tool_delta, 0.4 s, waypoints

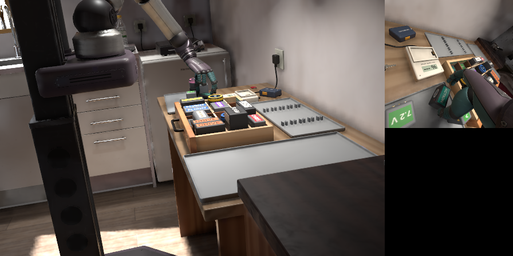R 18 363 1587, 0 100 -1, 71 0 -71, 68, tips 15 5 125, 24 88 126, 7 88 125, -10 40 66, -22 39 60. Base. Camera 1195, -3 31 95, 100 10 0

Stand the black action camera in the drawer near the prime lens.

R501501515500500500488t500507500i500493500m500492500r500500500l500500500 B500500500
